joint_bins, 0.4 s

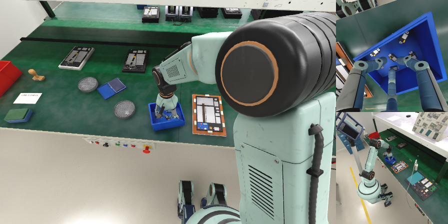R joints -31 26 100 -9 46 -10, 404 248 51, -3 -3 -100, 69 72 -4, 27, tips 0 -21 147, 19 11 147, -19 11 147. Torso joints 160. Base. Head 5 58. Camera 50 216 636, 53 5 -85, 9 -100 0

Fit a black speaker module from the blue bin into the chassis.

129 135 126 130 124 148 42 128 129 128 129 128 128 128 128 128 128 128 128 128 128 128
